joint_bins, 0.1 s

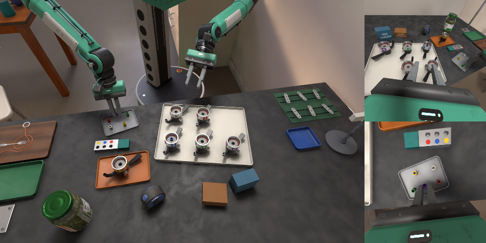R joints 47 106 -82 115 68 -43 -122, 358 -644 45, 25 -17 -95, -58 -81 -1, 11. L joints 69 -13 -87 72 -136 34 30, 551 -400 150, 31 -81 -50, -93 -37 1, 34. Torso joints 584. Camera 902 -853 655, -41 46 -79, 74 67 0

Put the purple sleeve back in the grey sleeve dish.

131 130 119 134 95 134 156 0 128 128 128 128 128 128 128 80 128
